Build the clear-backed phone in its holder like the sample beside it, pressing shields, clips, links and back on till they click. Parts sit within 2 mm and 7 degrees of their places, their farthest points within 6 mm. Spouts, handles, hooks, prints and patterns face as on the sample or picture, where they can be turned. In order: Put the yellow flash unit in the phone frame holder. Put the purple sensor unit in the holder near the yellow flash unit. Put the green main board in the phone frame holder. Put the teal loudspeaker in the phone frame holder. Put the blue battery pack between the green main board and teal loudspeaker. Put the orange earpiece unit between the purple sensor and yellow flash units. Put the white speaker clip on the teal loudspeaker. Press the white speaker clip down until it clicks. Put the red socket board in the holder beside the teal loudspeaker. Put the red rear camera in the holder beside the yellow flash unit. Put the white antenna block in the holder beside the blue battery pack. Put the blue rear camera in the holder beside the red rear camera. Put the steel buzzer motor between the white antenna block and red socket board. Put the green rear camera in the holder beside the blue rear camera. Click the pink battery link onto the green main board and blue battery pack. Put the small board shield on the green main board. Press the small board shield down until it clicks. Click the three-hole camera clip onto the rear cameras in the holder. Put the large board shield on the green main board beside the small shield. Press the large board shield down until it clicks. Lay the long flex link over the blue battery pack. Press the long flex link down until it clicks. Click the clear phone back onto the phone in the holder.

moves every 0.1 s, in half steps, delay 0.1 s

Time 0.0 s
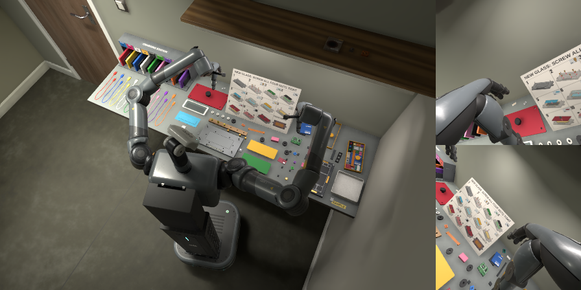C562 R572796439500600499519501598096t517487622i529606624m506607625r482607621e547760331 L474801511500600500481500402096t517513622i529394623m506393625r482393621e385773465

hold
R494498499500498500500 L495500496
R486496498499496498500 L489500491
R463490493498488494500 L470498472
R432484488499480491500 L446496453
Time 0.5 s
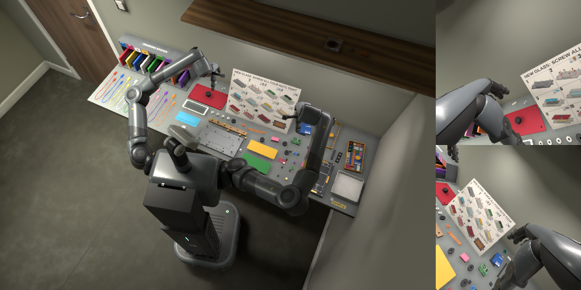C562 R570796438501600499517501599096t517487622i529606624m506607625r482607621e547760331 L473801509500600500481500402096t517513622i529394623m506393625r482393621e383774464

R405482485496470491500 L426492435
R391488485492462489500e499510491 L414488426
R388498482491458487500e505514496 L411486421
R392504477489456488500e514522499 L414486422
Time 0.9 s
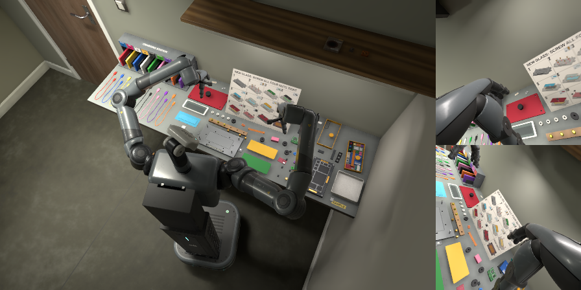C562 R550793435510599496493504600096t517487622i529606623m506607625r482607621e544760328 L457799495501600501481501402096t517513622i529394623m506393625r482393621e368773460

R399504467488456487500e520526503 L415484421
R409502457487456485500e520526503 L412482420
R428494448486456488500e522528506 L414480422
R447484440485456489500e519526509 L412478420
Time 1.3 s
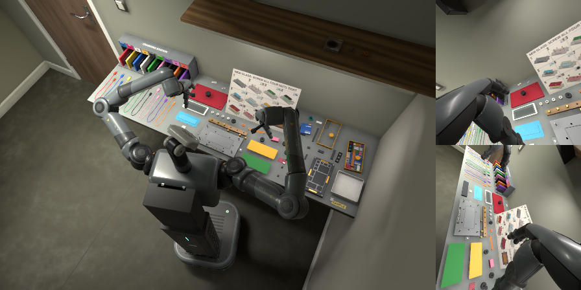C562 R530793427523597493463515591096t517487622i529606623m506607625r482607621e547765327 L439796478501600501481501402096t517513622i529394623m506393625r482393621e349772450

R483466443486464495500e511522502 L414478422
R523448454492476506500e515528504 L414478422
R538452470495488511500e516522508 L420478427
R529472486e505504504 L431480436
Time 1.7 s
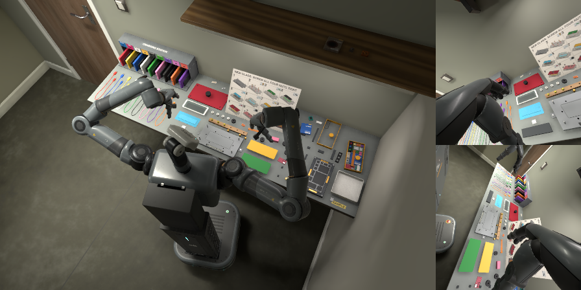C562 R529785417525596492443521579096t517487622i529606623m506607625r482607621e550771328 L420791462501600501481501402096t517513622i529394623m506393625r482393621e331769427

R518486494498500504500e501500502 L436484443
Re501500502 L428480438e493498300
L420474427e501546324
L420474427e500584377
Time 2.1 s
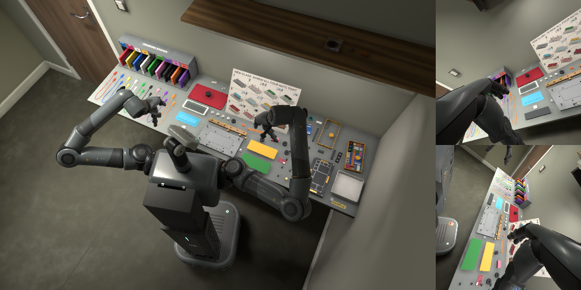C562 R532782415523597491442521579096t517487622i529606623m506607625r482607621e551772328 L405787448500600501481501402096t517513622i529394623m506393625r482393621e325764387

L427480437e498592430
L448486456e497570468
L470492475e500538493
L487494489e498514504
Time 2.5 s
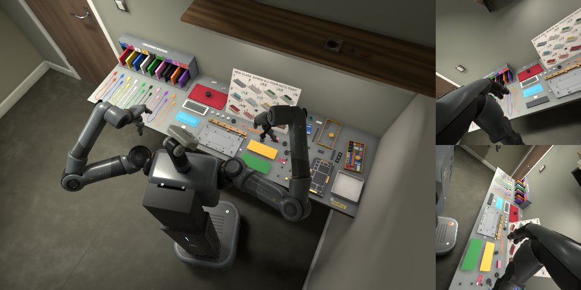C562 R532782415523597491442521579096t517487622i529606623m506607625r482607621e551772328 L392784436501600501481501402096t517513622i529394623m506393625r482393621e325782368

R503500500 L496496498498500501500
hold
hold
L500500500
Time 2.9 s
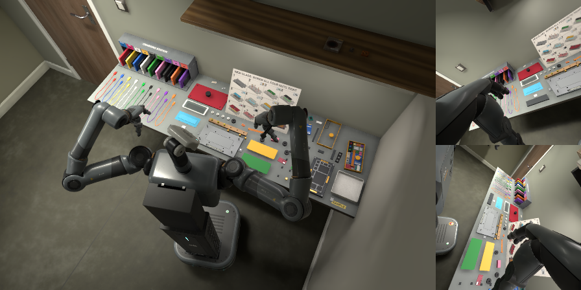C562 R532782415523597491442521579096t517487622i529606623m506607625r482607621e551773328 L391783435501600500481500402096t517513622i529394623m506393625r482393621e325784368

B500500498
B500500492
B500500484
B500500476
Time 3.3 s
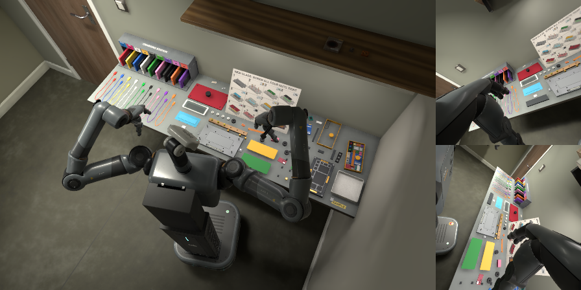C562 R533782414523597491443521579096t517487622i529606623m506607625r482607621e551773328 L392783436500600500479500402096t517513622i529394623m506393625r482393621e325783369

R502500499 B500500470
B500500464
B500500459
B500500453
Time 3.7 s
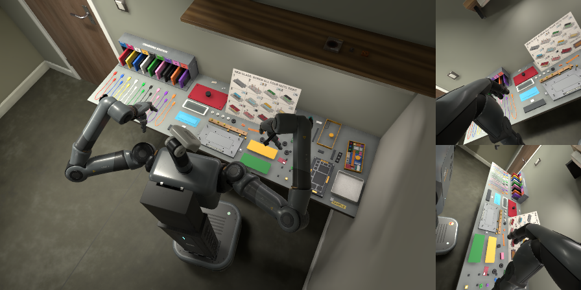C562 R537782405522597489451521584096t517487622i529606623m506607625r482607621e548773318 L399783440500600500470500405096t517513622i529394623m506393625r482393621e326783379

L501500502 B500500447
B500500442
R500500497 B500500437
B500500432
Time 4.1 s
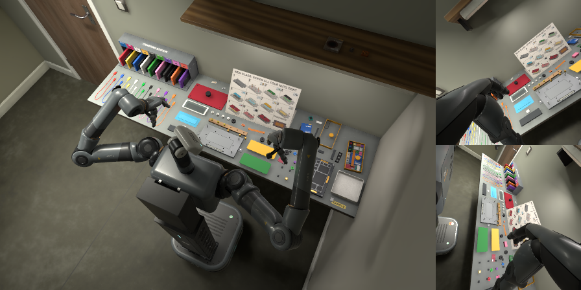C562 R543782389520597485465521591096t517487622i529606623m506607625r482607621e540773302 L412783446500600500455500411096t517513622i529394623m506393625r482393621e330783396

B500500428
B500500425
L502500499 B500500422
B500500419
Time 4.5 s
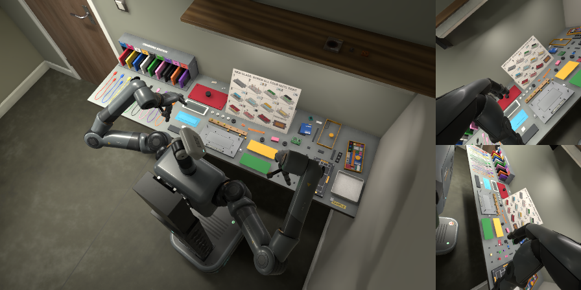C562 R547782366516597482485521597096t517487622i529606623m506607625r482607621e525773283 L431783450500600500437500422096t517513622i529394623m506393625r482393621e339783419

B500500416
B500500414
B500500414
B500500414
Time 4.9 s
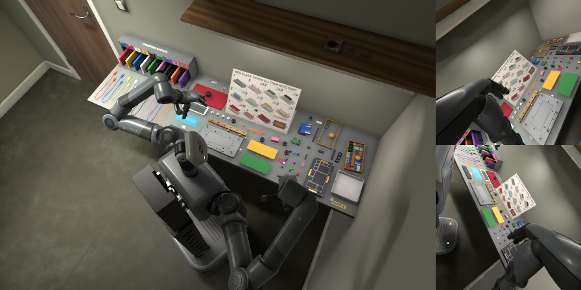C562 R544782340511597478510521597096t517487622i529606623m506607625r482607621e503773265 L454783450500600500420500440096t517513622i529394623m506393625r482393621e357783442

B500500413
B500500414
B500500415
B500500417
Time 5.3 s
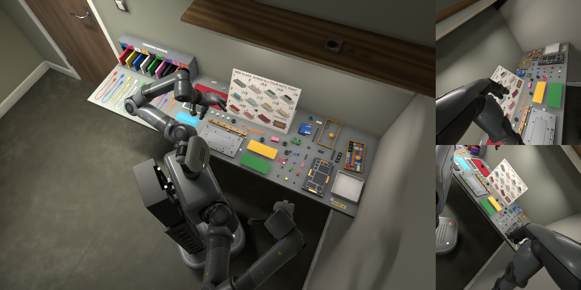C562 R535782314505597476534521592096t517487622i529606623m506607625r482607621e476773252 L475783444500600500407500463096t517513622i529394623m506393625r482393621e380783461

B500500419
B500500422
B500500427
B500500430
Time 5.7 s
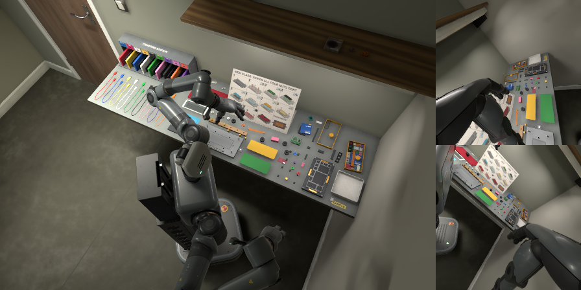C562 R521782294499597475555521581096t517487622i529606623m506607625r482607621e449773247 L493783433500600500401500486096t517513622i529394623m506393625r482393621e405783473

B500500434
B500500439
L498500501 B500500445
B500500450
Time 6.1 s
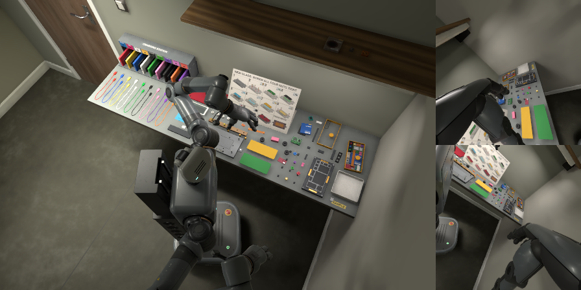C562 R507782279495597476569521569096t517487622i529606623m506607625r482607621e426773248 L506783422500600500400500505096t517513622i529394623m506393625r482393621e428783478

R501500502 B500500456
B500500463
B500500469
B500500474
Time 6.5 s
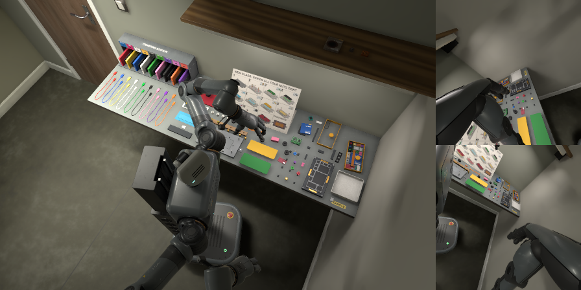C562 R496782272492597477577521560096t517487622i529606623m506607625r482607621e410773251 L513783413500600500402500517096t517513622i529394623m506393625r482393621e443783479

B500500481
B500500488
R501498502 L500500503
B508500500
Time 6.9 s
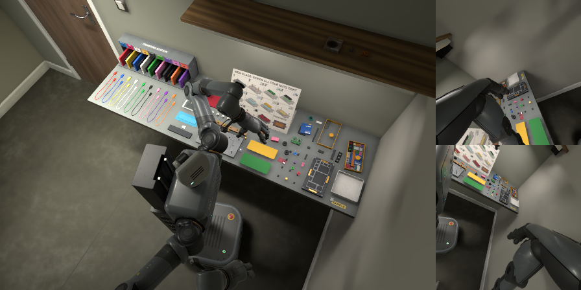C562 R491782269491597477580521556096t517487622i529606623m506607625r482607621e404773253 L516783410500600500403500523096t517513622i529394623m506393625r482393621e451783478

B521500501
B537500501
B548500501
B555500501
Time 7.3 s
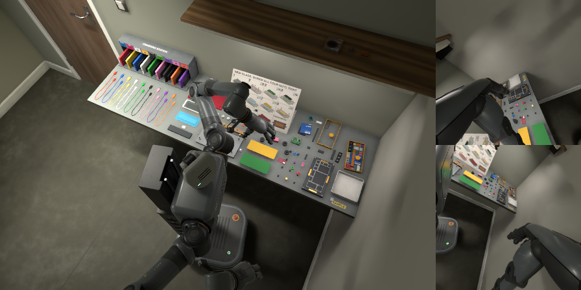C562 R501782267491597477581520556096t517487622i529606623m506607625r482607621e412773251 L525783408501600499403501522096t517513622i529394623m506393625r482393621e458784476

R506502498 B554500500
B548500500
B537500500
B523500500
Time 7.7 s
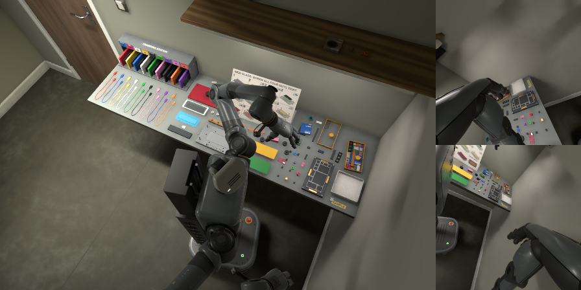C562 R525782262490597477580521556096t517487622i529606623m506607625r482607621e434772246 L548783403500600500403500522096t517513622i529394623m506393625r482393621e480784471

B509500502
B500500512
B498500529
R497500502500498500500 B499500547
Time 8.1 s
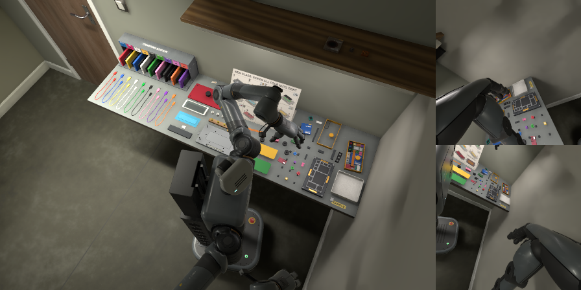C562 R529782262491597477579521557096t517487622i529606623m506607625r482607621e441772245 L550783403500600500402500520096t517513622i529394623m506393625r482393621e485783470

R507502503 B500500559
L506502501 B501500567
B501500570
B500500570
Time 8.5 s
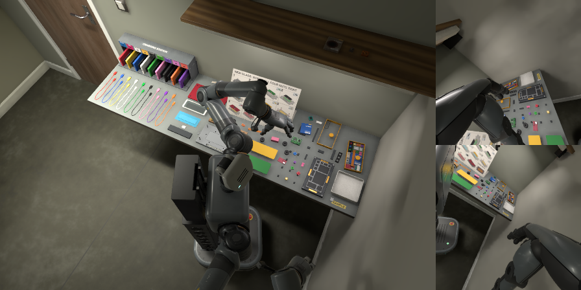C562 R545782273495597476567521571096t517487622i529606623m506607625r482607621e459772240 L541783416500600500400500503096t517513622i529394623m506393625r482393621e466784470

B499500565
B500500556
B500500543
R502500499 B500500528
